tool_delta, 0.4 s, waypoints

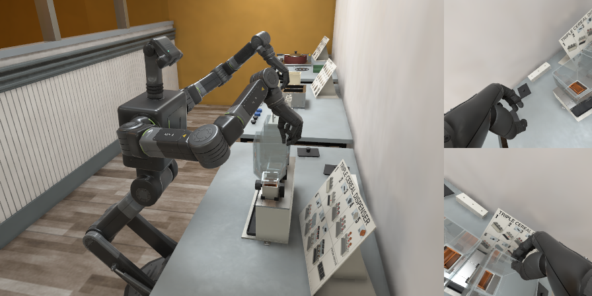R 202 447 1068, -13 99 3, 96 14 -24, 0, tips 15 40 124, 24 51 126, 7 52 124, -10 43 55, -22 42 51. L 240 379 1559, -12 99 1, -95 -12 28, 23, tips 15 -27 124, 24 -66 125, 6 -66 125, -10 -40 66, -22 -39 60. Base. Camera 831, -2 40 92, 100 4 0

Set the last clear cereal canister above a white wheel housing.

R508503505503501505500t509547467i492475485m498478486r500499500l500500500 L500500500500500500500t500500500i500500500m500500500l500500500 B500500500
